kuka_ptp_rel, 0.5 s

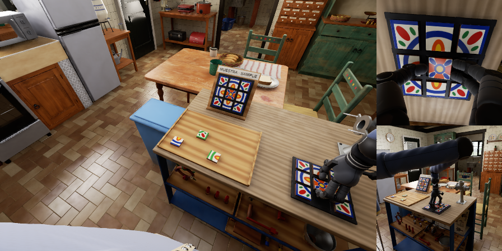R joints 111 53 -124 124 -69 -1 -24, 619 -323 24, 3 -1 -100, -100 -1 -3, 53, tips 0 -38 165, 15 38 167, -15 37 167. Torso joints 647. Base. Camera 128 31 645, 62 33 -71, 46 -89 -1

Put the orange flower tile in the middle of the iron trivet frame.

PTP_REL {A1 0.03, A2 0.53, A3 0.17, A4 0.49, A5 0.54, A6 -1.46, A7 -0.05}
GRIP(55.4)
SET_thumb({thumb_x 0.0, thumb_y -2.6, thumb_z 1.9})
SET_index({index_x 0.0, index_y 1.4, index_z 0.1})
SET_middle({middle_x 0.0, middle_y 1.6, middle_z 0.2})
